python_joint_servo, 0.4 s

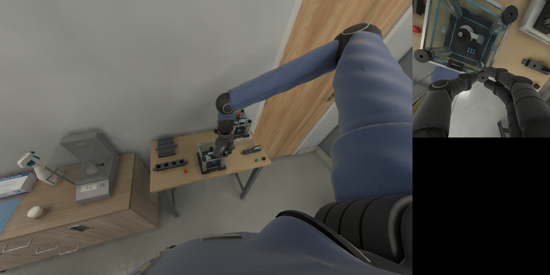R joints 103 42 -126 126 -66 -10 -119, 579 -245 164, 2 -6 -100, 31 -95 6, 12, tips 0 -18 176, 15 17 177, -15 17 178. Torso joints 894. Base. Head -14 48. Camera 134 -26 858, 65 -16 -75, -25 -97 0
arm.servo_j([1.790, 0.741, -2.192, 2.205, -1.150, -0.174, -2.071])
arm.gripper.move(0.012)
arm.move_thumb(0.000, -0.018, 0.176)
arm.move_index(0.015, 0.017, 0.177)
arm.move_middle(-0.015, 0.017, 0.178)
torso.move(0.894)
base.move(0.000, 0.000, 0.000)
head.move(-0.250, 0.838)

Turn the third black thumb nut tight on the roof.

arm.servo_j([1.761, 0.751, -2.144, 2.171, -1.186, -0.119, -1.292])
arm.gripper.move(0.000)
arm.move_thumb(0.000, 0.003, 0.166)
arm.move_index(0.015, 0.001, 0.171)
arm.move_middle(-0.015, -0.001, 0.171)
head.move(-0.249, 0.838)
